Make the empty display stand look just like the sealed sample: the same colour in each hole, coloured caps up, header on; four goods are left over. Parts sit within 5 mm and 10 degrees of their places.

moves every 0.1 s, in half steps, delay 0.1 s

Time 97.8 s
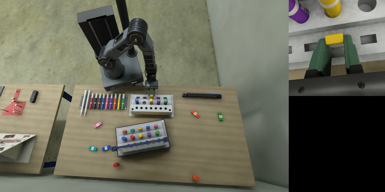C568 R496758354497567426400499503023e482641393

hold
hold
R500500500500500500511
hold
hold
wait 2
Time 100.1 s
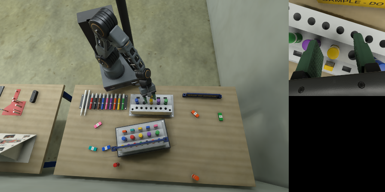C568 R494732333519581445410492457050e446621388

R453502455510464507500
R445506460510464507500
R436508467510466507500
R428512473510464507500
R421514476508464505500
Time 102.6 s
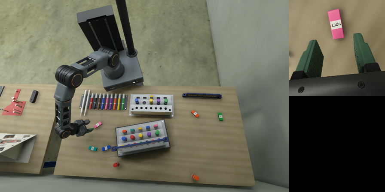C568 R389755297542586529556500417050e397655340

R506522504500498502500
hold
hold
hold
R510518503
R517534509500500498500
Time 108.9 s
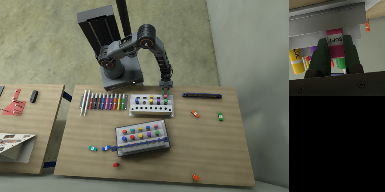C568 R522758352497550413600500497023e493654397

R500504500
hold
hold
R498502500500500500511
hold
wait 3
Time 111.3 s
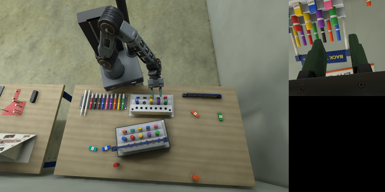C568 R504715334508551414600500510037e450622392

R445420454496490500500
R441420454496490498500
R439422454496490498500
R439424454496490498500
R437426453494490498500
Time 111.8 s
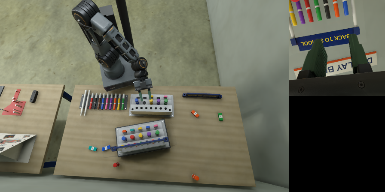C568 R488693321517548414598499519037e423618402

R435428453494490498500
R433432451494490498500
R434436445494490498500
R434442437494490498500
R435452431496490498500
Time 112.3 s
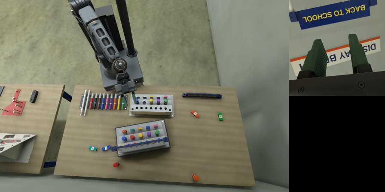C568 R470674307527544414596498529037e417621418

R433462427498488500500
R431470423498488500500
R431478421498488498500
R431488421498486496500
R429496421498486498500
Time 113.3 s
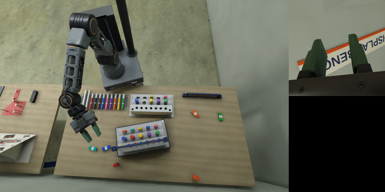C568 R433668265551540424584495554037e424620382

R462582447500484500500
R475592456500484500500
R487598463500484500500
R492602467498484500500
R498604472498484500500
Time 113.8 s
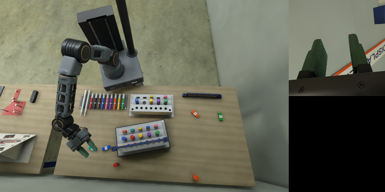C568 R424691252564540434574494567037e414632357

R502606476498486500500
R503606480498486502500
R505606484498486502500
R507606486496486500500
R507606486496488502500
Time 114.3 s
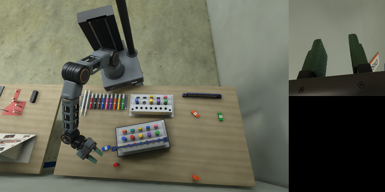C568 R424720245573539443563496578037e409651339

R509604489496488502500
R513592491496490502500
R517578491498492500500
R521550489498496500500
R521524487
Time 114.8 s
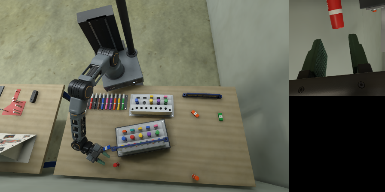C568 R428747242578538450554499584037e407672328

R515506491
hold
hold
hold
hold
R519508489
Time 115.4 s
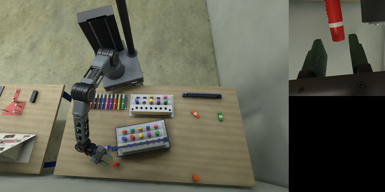C568 R431750240578537450554500584037e408675327

R538518479
R544522473
R538518477
R527512484
R519508487
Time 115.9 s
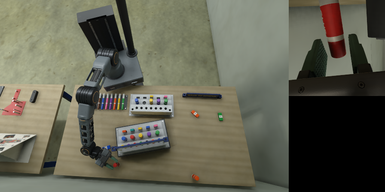C568 R439754235578537451553500584037e413681324

R509504493
hold
hold
R500500500500500500463
hold
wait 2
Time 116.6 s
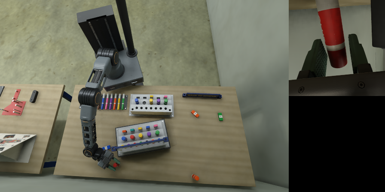C568 R441755234578537450554500584037e414683323

hold
hold
hold
hold
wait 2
R498476500
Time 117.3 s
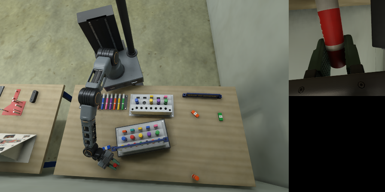C568 R441755234578537450554500584024e414683323

R496450500500502500500
R482426499500508502500
R470414500500514502500
R466404504500518502500
R465400510502520502500
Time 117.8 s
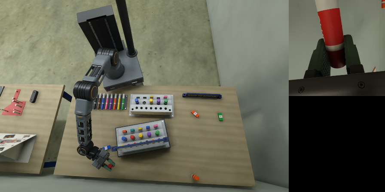C568 R437738234574538444560500580024e413670327

R469398516500520502500
R474400522500518502500
R478402529500520502500
R480402533500520502500
R483402537500520502500
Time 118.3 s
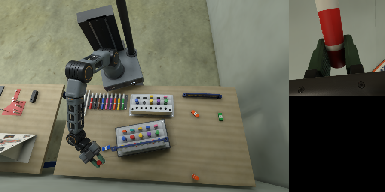C568 R429710240561539431575502567024e414646341

R485404541500520502500
R487406545498522502500
R489406547498522502500
R494408552498522502500
R500412556496524502500
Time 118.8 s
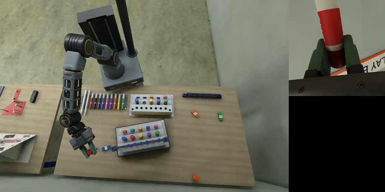C568 R425684252545539420587504550024e419628363

R506416563496524502500
R511420567496526502500
R517428571496526502500
R525436576494526502500
R535448579494528500500
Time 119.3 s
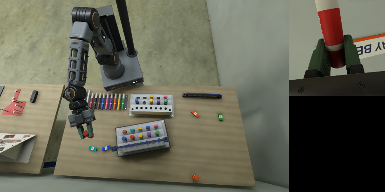C568 R428663270523536410596507527024e426619392

R544462583496528498500
R552482586498528498500
R554500586498526498500
R557522580500524498500
R557542572502524498500
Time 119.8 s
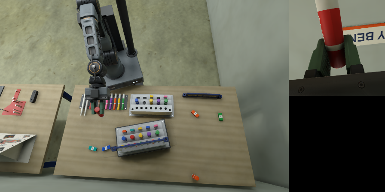C568 R440656294499532405600506501024e424621420

R556560560504524498500
R555572550506522498500
R555582544506520498500
R553586540504518498500
R551588538504518498500
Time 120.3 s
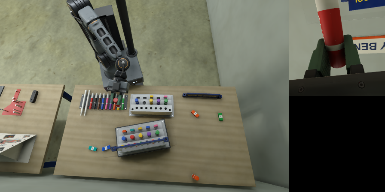C568 R454675310480536409598505480024e415621416

R552590536504518498500
R550592536502516498500
R546592537502516498500
R543592539502516498500
R541592541502514498500
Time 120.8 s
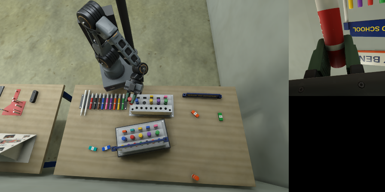C568 R467699320465538414593504464024e432618397

R541592543500514498500
R539590545500514498500
R537590547500514500500
R535588545500514498500
R528582534500512498500
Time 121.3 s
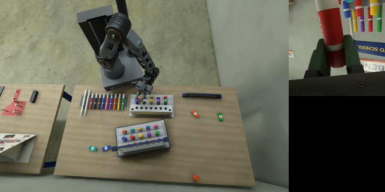C568 R477723333454537419587503452024e462627387

R521574521500510498500
R511558509
R502540500500502500500
R498522498
hold
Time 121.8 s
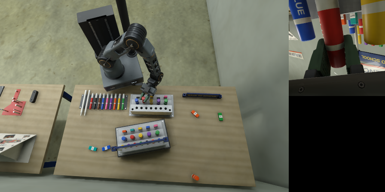C568 R481739337449537422584501446024e479640384

hold
hold
R500502500
R502508500
R502514500
R500520500
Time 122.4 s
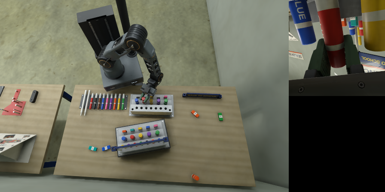C568 R481740337449537422584501446024e481641384

R498528500
R500532500
R500522500
R500512502
hold
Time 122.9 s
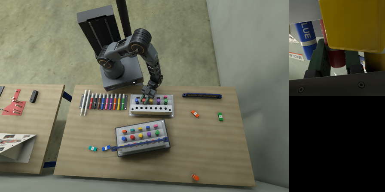C568 R481747337449537422584502446024e485647382

hold
hold
R500500498500500500510
hold
hold
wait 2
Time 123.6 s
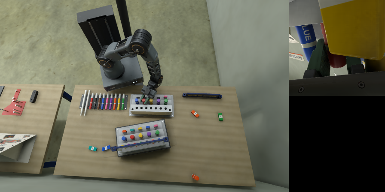C568 R481748337449537422584501446030e486647382

hold
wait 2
R500476500
R498452500
R492442495504504496500
R485444491511506493500
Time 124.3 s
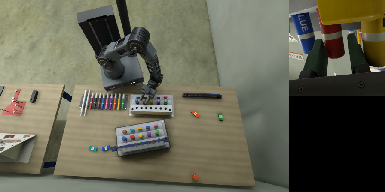C568 R481743337450537422584501446034e482643383

R473450482517510487500
R459460477521514483516
R450472474525516482500
R448480476525516480500
R444486476526514478500
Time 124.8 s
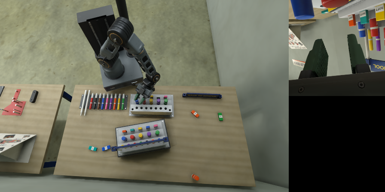C568 R472731332448556435578501438034e462628382

R440490476526514478500
R438492476524516478500
R436496475524516476500
R432500473524516476500
R428502473522516475500
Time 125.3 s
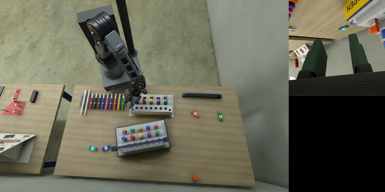C568 R456728325455580459569501427042e442621384

R424506473520516475500
R418510472520516473500
R414516470518516473500
R412520468516516473500
R412526462516516473500
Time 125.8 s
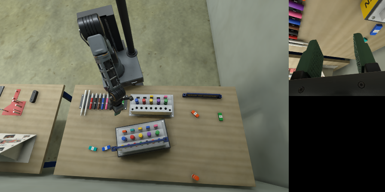C568 R434731317473595483556501417050e432621381

R415530456514516473500
R430534441514516473500
R447536426514514473500
R470538414512512475500
R487536405512510477500
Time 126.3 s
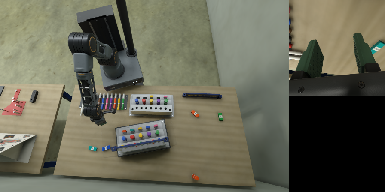C568 R414739302498600499543499410050e422628362

R499534402512510477500
R505534400510510477500
R509534400510508477500
R513534405508508478500
R514534419505508480500
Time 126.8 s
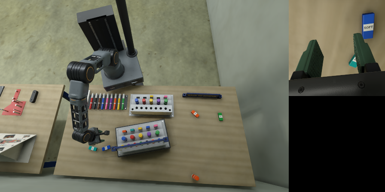C568 R413748276521597508534501406050e415649338

R514532439505506484500
R514534467
R515532489
R510520499500500500500
hold
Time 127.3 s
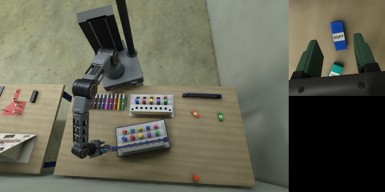C568 R416758262532594511530501405050e414667328

hold
hold
R508518503
R514538505500500498500
R516542505
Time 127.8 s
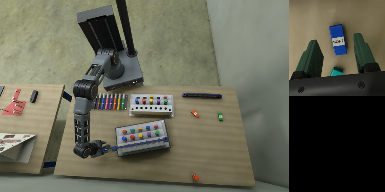C568 R417761262533594511530501405050e414668328

R512534505500500500485
R510526505
R506518502
R504510500
hold
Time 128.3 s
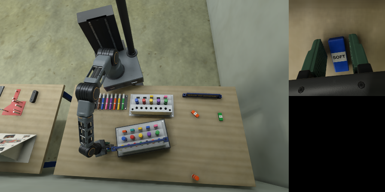C568 R420769263533594511530501405035e415673326

R500500500
R498500500500500500465
hold
hold
hold
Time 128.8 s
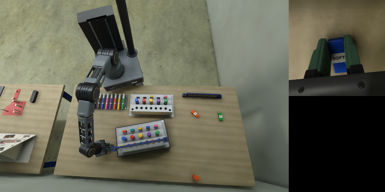C568 R420769263533594511530501405023e415673326

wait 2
R498478502
R494458506500504500500
R475458520500512500500
R453474537502520498500
R432486549502528498500
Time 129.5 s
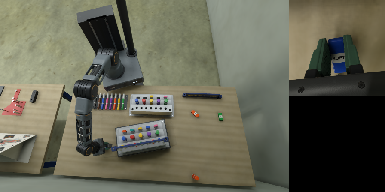C568 R418763265533594510526501403023e414667328

R418492556502534500500
R412498560502534500500
R410502558502534500500
R408504558500534500500
R410502558500534502500
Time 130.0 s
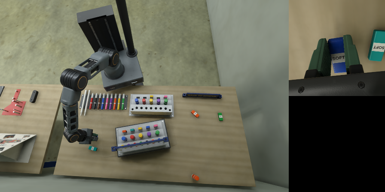C568 R396761280536593500496502400023e402656337

R412502558500532502500
R414502556500530502500
R429508547500526502500
R447514534500520502500
R473524518500512500500
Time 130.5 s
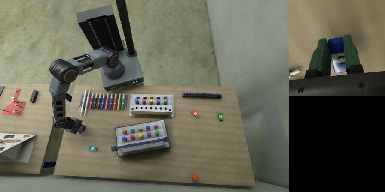C568 R372762295533594489467501406023e390653347

R489528507
R498526502
R500518500
R502510500
hold
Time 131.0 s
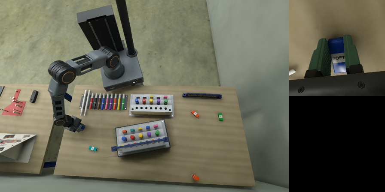C568 R369768298533594487462501408023e386656347

R500500500
hold
R500500500500500500516
hold
hold
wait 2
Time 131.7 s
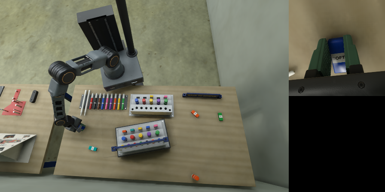C568 R369769298533594487462501408023e386656346

hold
hold
hold
R492478503
R486458505
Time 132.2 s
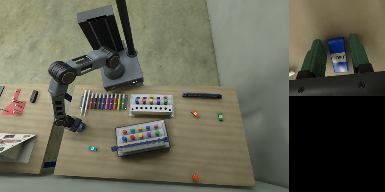C568 R369768298533594487462501408039e386656346

R490452497500498498500
R497458482500496496500
R511472457498494494500
R525482436497492492511
R534488420497492490500
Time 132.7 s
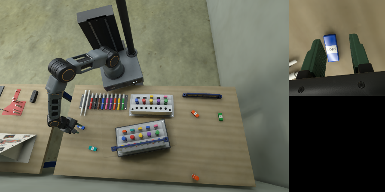C568 R368758292536592487465501406039e388653348

R538490412497490490500
R542490413497490488500
R542492417495490488500
R537498430495492492500
R532504448496494494500
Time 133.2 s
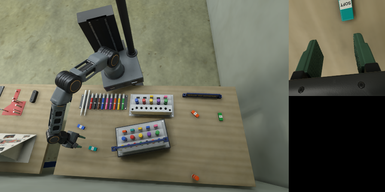C568 R379755269547588489474501403050e391665338

R524514470
R517522487498500498500
R510514497
hold
hold
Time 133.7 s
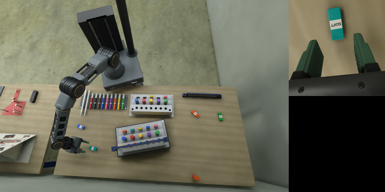C568 R384758263549586489476501403050e393672333

hold
R508518499
R520536495500500498500
R522540496
R518534495500500500485
R514524497
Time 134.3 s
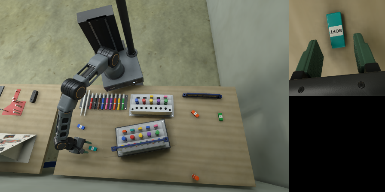C568 R387764262550586489476501403050e394675332

R512516499
R506508498
hold
hold
R500500500500500500465
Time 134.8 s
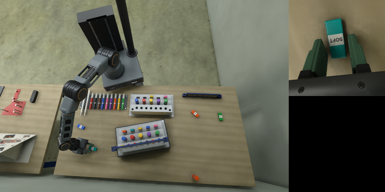C568 R390768262549586488476501403035e395677331

hold
hold
hold
hold
hold
R500478502
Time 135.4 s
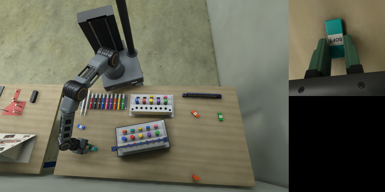C568 R390768262549586488476501403023e395677331

R504456506500498502500
R514446523499492510500
R527446542501488518500
R538444557500484524500
R541442569500482528500
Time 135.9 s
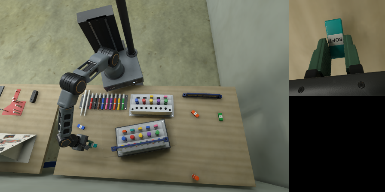C568 R394756268542590491482498402023e399663334

R543440573500480530500
R545440575500480528500
R545442575498482528500
R543442575498482528500
R543444575496480526500
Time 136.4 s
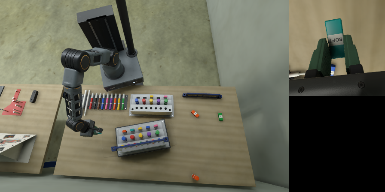C568 R405740288517598494500493400023e413637351

R545444573496480526500
R547444573496480526500
R549444572494480526500
R553444568492480526500
R558446564492478526500
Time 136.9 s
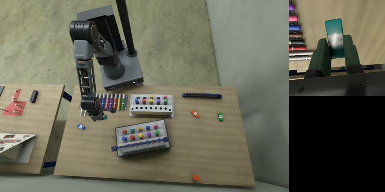C568 R418725308494599489521490403023e425622376

R562446560492478526500
R564446557492478528500
R564448555492478528500
R564450553490478525500
R561454550488478523500
